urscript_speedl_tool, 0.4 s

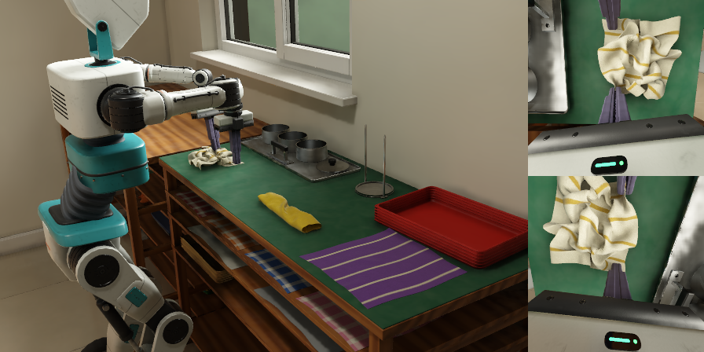R -132 689 1992, 0 100 0, 88 0 48, 0. L -214 680 2123, 12 98 -16, -80 0 -60, 2. Base. Camera 702, -2 35 94, 100 5 0

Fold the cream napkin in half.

speedl(in_tool([-0.047, 0.026, -0.001, 0.01, 0.00, 0.00]), a=5) # right
rq_move(255) # right
speedl(in_tool([0.000, 0.000, 0.000, 0.00, 0.00, 0.00]), a=5) # left
rq_move(255) # left
set_base([0.000, 0.000, 0.000])
